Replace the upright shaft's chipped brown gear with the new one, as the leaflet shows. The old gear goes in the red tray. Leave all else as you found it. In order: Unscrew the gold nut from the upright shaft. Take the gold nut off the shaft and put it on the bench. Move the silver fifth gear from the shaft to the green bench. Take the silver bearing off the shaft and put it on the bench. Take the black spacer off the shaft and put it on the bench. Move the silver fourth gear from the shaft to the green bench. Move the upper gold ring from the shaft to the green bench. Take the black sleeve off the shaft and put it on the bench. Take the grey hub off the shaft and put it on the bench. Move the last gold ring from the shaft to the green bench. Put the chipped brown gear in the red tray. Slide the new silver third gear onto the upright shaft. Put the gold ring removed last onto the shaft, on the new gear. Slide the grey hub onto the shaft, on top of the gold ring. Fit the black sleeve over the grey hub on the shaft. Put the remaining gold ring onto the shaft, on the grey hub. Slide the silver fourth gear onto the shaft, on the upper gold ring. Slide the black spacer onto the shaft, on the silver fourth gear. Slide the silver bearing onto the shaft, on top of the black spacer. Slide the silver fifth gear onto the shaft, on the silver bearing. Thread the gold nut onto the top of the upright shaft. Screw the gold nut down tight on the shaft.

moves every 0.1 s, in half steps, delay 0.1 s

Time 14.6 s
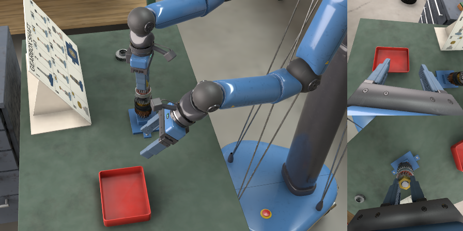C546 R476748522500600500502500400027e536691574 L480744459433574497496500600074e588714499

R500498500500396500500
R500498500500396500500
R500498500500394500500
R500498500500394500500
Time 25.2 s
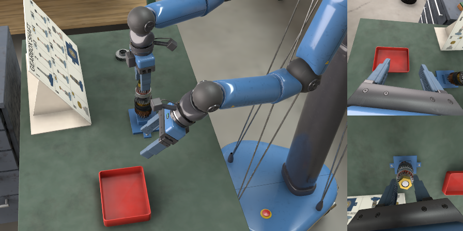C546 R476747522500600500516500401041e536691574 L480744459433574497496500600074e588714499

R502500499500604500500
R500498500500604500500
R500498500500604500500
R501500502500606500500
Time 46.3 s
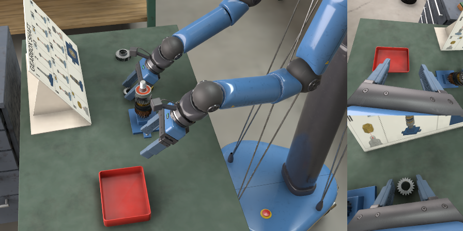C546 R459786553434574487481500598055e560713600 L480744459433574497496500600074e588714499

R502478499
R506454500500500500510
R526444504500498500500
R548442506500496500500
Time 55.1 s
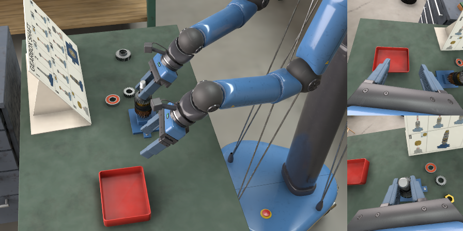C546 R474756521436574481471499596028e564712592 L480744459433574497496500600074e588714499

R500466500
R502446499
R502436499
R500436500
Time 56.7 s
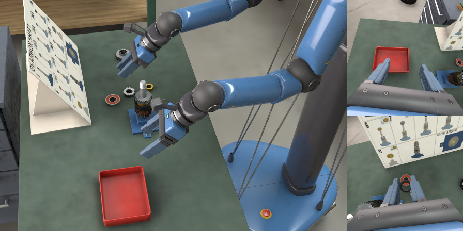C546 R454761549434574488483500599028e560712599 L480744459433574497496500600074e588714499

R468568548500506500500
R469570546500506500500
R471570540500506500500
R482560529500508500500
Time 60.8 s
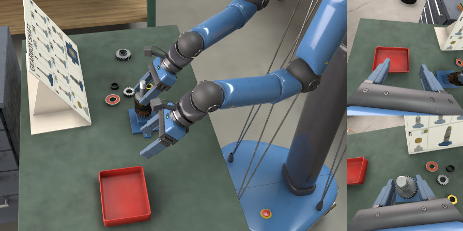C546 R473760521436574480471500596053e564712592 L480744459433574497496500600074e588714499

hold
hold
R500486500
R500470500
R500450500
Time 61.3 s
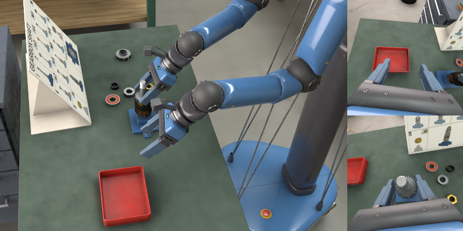C546 R473758521436574480471500596053e564712592 L480744459433574497496500600074e588714499

R502438499
R502430499
R500430500
R500438500
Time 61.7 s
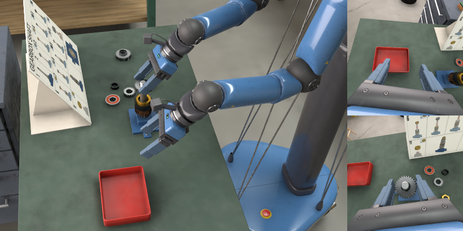C546 R473745521436574480471500596053e563711592 L480744459433574497496500600074e588714499

R501446502
R496458517500502500500
R491472536500506500500
R486500560500508500500
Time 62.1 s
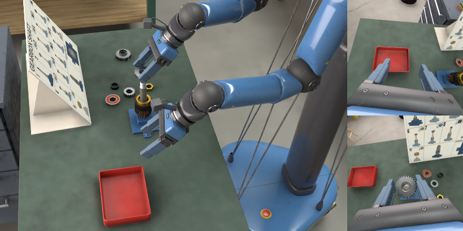C546 R473734523436575481472500596053e563711592 L480744459433574497496500600074e588714499

R481526579501508502500
R483546583501506502500
R483552579500506500500
R484556574500508500500
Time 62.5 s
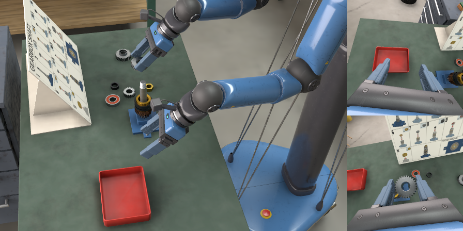C546 R469741540435574484477500597053e567714601 L480744459433574497496500600074e588714499

R485558573500508500500
R486562569500506500500
R487566566501506502500
R487568566501508502500
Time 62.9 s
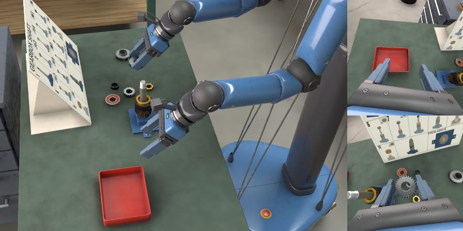C546 R466755556435575488482500598053e571716607 L480744459433574497496500600074e588714499

R488570564500508500500
R489574557500506500500
R490576550500506500500
R494566533500506500500
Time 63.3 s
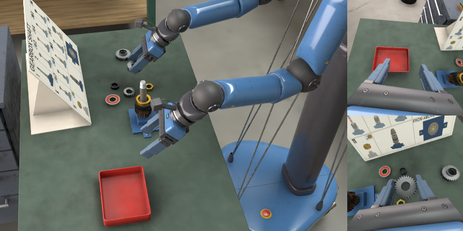C546 R463769568434574491486500599053e573716610 L480744459433574497496500600074e588714499

R496552517500506500500
R499536507
R501524502500502500514
R502512499
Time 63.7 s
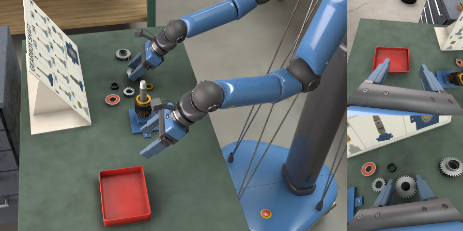C546 R462782573434574493490501600053e570716609 L480744459433574497496500600074e588714499

hold
hold
hold
hold
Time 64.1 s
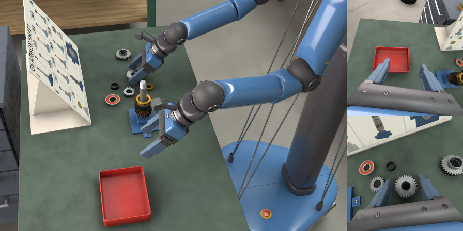C546 R462783573433574493491501600067e570716609 L480744459433574497496500600074e588714499

R500478500
R504454498
R519440479500496500500
R535438459502492499496
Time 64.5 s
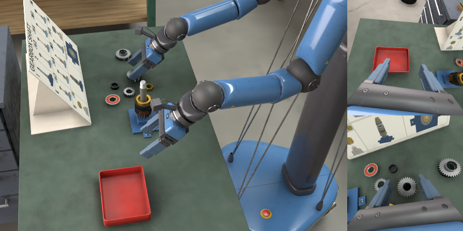C546 R464775571434574493489500599067e573716610 L480744459433574497496500600074e588714499

R545442442500492500500
R552452433500492500500
R552456428500490500500
R551460426500490500500
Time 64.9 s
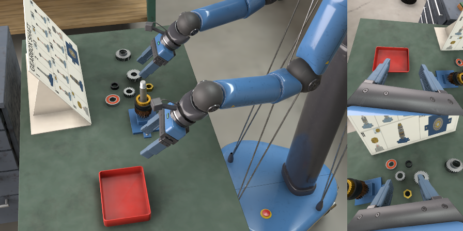C546 R475763557434574488483500599063e578717611 L480744459433574497496500600074e588714499

R550464423500490500500
R546468420500490500500
R540470416500490500500
R533478412500492500500
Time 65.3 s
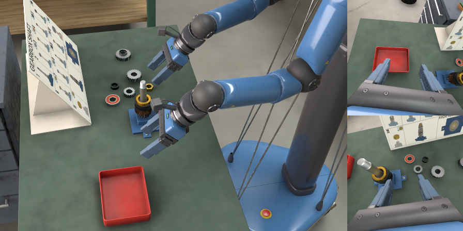C546 R485756539435574484476500597063e577716607 L480743459433574497496501600074e588714499

R506494417500492500500
R479510424499490498500
R457524449
R445532471
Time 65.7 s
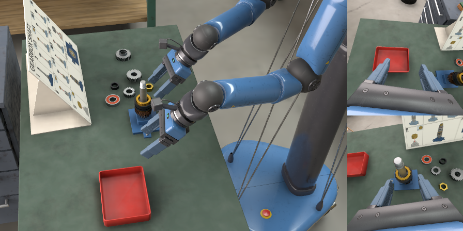C546 R481758523436575481471499596063e569714597 L480744459433574497496500600074e588714499

R453528485
R467518494
R484508498
hold
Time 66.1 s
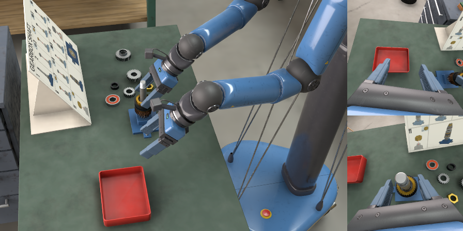C546 R474762521436575480470500596063e564712592 L480744459433574497496500600074e588714499

hold
R501500502500500500473
hold
R498500501
hold
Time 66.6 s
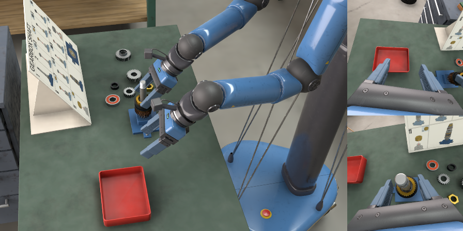C546 R474762521436575480470500596063e564712592 L480744459433574497496500600074e588714499

hold
hold
hold
hold
R500486500
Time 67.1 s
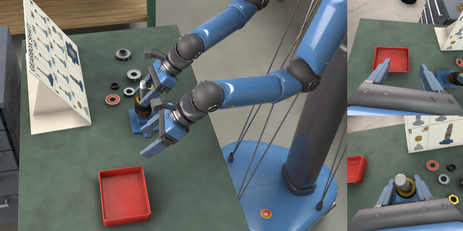C546 R474762521436575480470500596047e564712592 L480744459433574497496500600074e588714499

R503470501
R503452501
R500442500
R500432500
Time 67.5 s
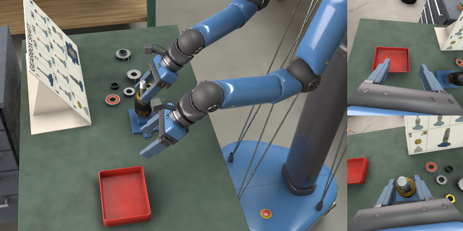C546 R474754521436575480470500595047e564712592 L480744459433574497496500600074e588714499

R500430500
R500438500
R501448502
R507458512
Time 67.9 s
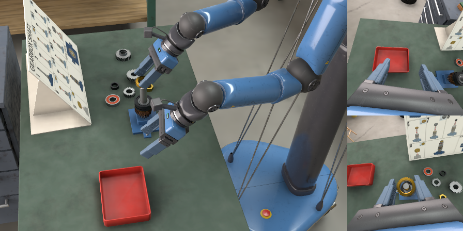C546 R474740521436575480470500595047e563711591 L480744459433574497496500600074e588714499

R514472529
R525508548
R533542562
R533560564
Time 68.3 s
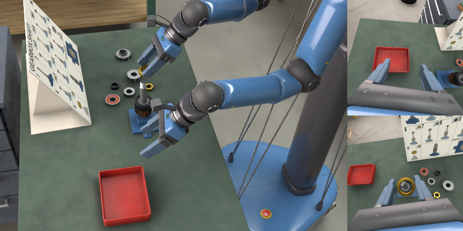C546 R478739529437575480470500595047e569714599 L480744459433574497496500600074e588714499

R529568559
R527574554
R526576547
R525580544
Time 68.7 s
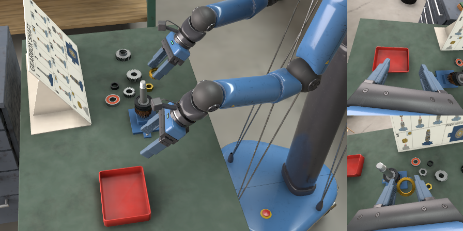C546 R485754541436575480470500595036e579717610 L480743459433574497496500600074e588714499

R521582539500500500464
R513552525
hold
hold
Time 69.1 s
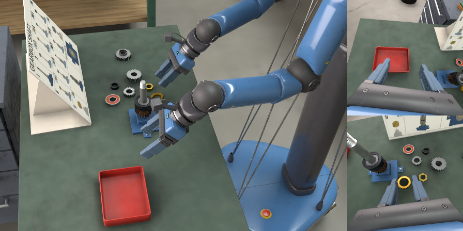C546 R488767548436575480470500595036e583717615 L480743459433574497496500600074e588714499

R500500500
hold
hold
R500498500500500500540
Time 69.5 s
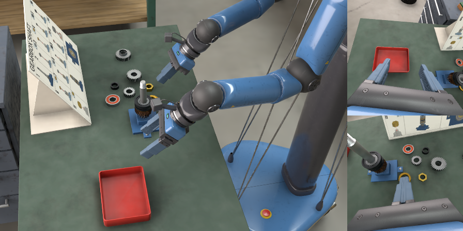C546 R488768548436575480470500595000e583717615 L480744459433574497496500600074e588714499

R500498500500500500540
R500500500500500500540
R500500500500500500540
R500500500500500500540
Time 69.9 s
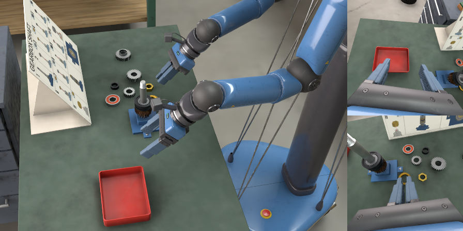C546 R488767548436575480470500595025e583717614 L480744459433574497496500600074e588714499

R500500500500500500538
hold
hold
hold
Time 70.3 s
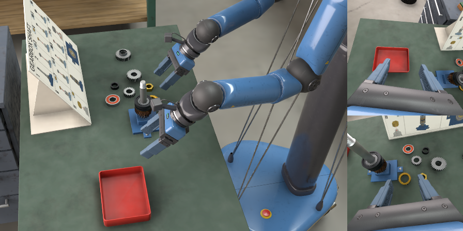C546 R488768548436575480470500595063e583717614 L480744459433574497496500600074e588714499

hold
R499500503475532478500
R496500506454566457500
R492506501450578449500
R492514497455582450500
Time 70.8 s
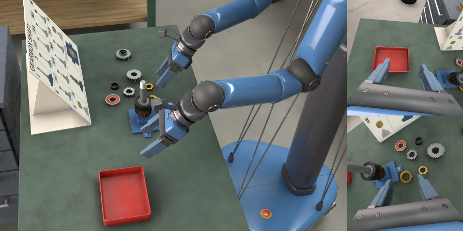C546 R487768549449584481513529595063e578717611 L480743459433574497496500600074e588714499

R492518492462586451500
R493518490469588452500
R493518490476592454500
R493518490483594455500
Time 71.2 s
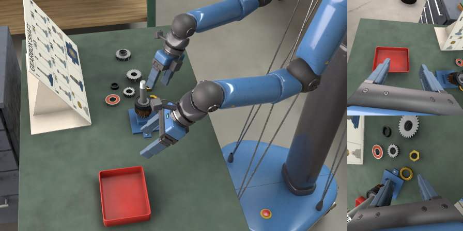C546 R486772547471595486578532553063e567715603 L480744459433574497496500600074e588714499

R492518492489596459500
R491516495497596462500
R495514498503598466500
R496510500508592473500
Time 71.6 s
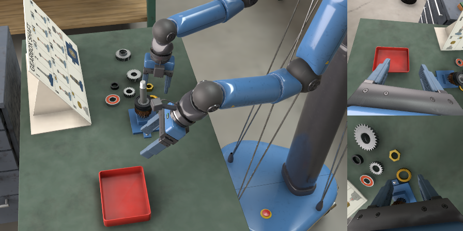C546 R484776545493600496598506483063e553709594 L480744459433574497496501600074e588714499

R500504500508556484500
R500500500502520495500
hold
hold
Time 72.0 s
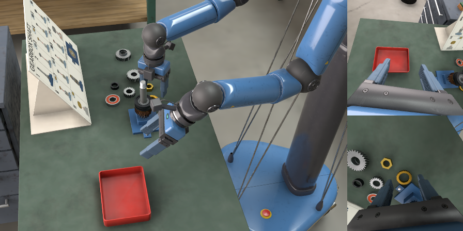C546 R484777545500600500591500458063e549706591 L480744459433574497496500600074e588714499

R495526498500498500500
R488552492
R491550493
R494532496
